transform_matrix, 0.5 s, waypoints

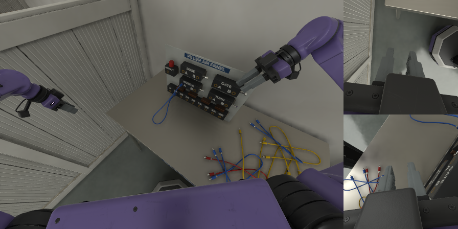R 433 -316 383, 0 64 -77, 100 -1 -1, 25. L 535 448 220, 20 -20 -96, -71 -71 0, 26. Base. Head -7 55. Camera 125 -7 678, 57 -7 -82, -12 -99 0
right matrix: 0.009 1.000 -0.002 0.433 0.765 -0.006 0.644 -0.316 0.644 -0.008 -0.765 0.383; gripper: 0.025
left matrix: 0.680 -0.707 0.197 0.535 -0.679 -0.707 -0.197 0.448 0.278 0.000 -0.961 0.220; gripper: 0.026
base: 0.000 0.000 0.000
head: -0.118 0.958

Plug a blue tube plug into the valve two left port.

right matrix: 0.008 1.000 0.000 0.430 0.764 -0.007 0.645 -0.319 0.645 -0.005 -0.764 0.383
left matrix: 0.679 -0.707 0.198 0.535 -0.679 -0.707 -0.195 0.444 0.278 -0.002 -0.961 0.221
base: -0.032 0.004 -0.239
